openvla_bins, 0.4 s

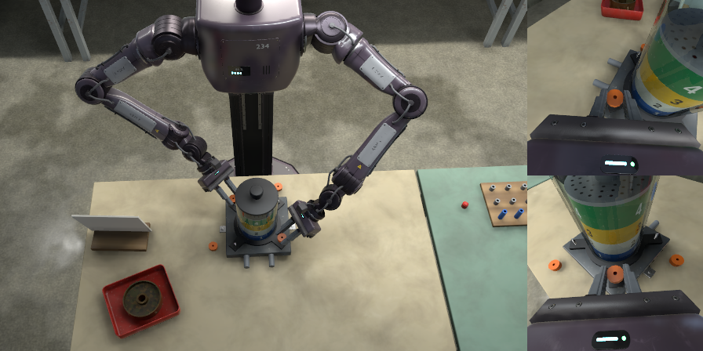R -100 75 1813, 58 77 27, -65 64 -41, 27. L 60 194 1738, -69 62 37, -42 -76 49, 27. Base. Camera 1643, 0 -54 -84

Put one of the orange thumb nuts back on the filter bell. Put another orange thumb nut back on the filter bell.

130 129 129 128 130 129 0 127 129 129 128 128 128 1 128 128 128
